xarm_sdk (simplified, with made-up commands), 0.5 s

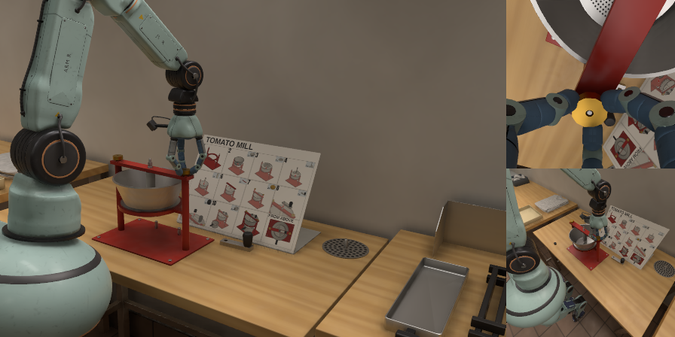R 331 -79 241, 0 0 -100, 99 -13 0, 21, tips 0 -19 146, 15 9 146, -15 11 145. Base. Camera -696 -895 616, 83 49 -27, 51 -86 3
arm.set_servo_cartesian([331.0, -79.2, 241.2, -179.8, 0.0, 82.7])
arm.set_gripper_position(126)
arm.move_thumb(0.0, -19.0, 145.8)
arm.move_index(15.2, 9.0, 145.9)
arm.move_middle(-15.5, 11.1, 145.4)
base.move(0.0, 0.0, 0.0)

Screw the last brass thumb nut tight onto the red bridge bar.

arm.set_servo_cartesian([330.1, -78.3, 241.0, -179.7, 0.1, 22.1])
arm.set_gripper_position(109)
arm.move_thumb(0.0, 9.9, 127.9)
arm.move_index(-20.2, -10.4, 117.0)
arm.move_middle(13.4, -13.5, 119.8)
base.move(0.0, 0.1, 0.0)
